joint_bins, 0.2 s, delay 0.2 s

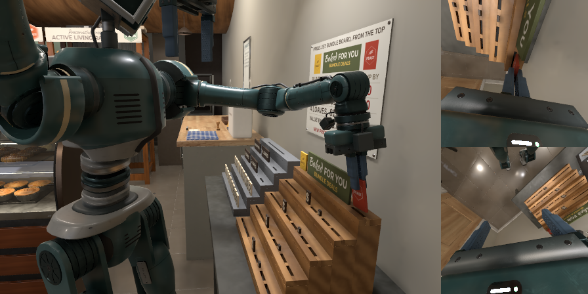R joints 144 29 -97 104 -39 98 -104, 301 -81 1343, 0 0 -100, 0 100 0, 110. L joints 82 22 -74 71 73 -91 -14, 596 118 1076, 17 -3 -98, 86 49 14, 5. Torso joints 494. Base. Camera 571 -542 1288, -41 89 -22, 91 42 0

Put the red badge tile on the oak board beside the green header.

128 128 128 128 128 128 128 255 127 129 128 131 127 128 130 0 128 128 128 128
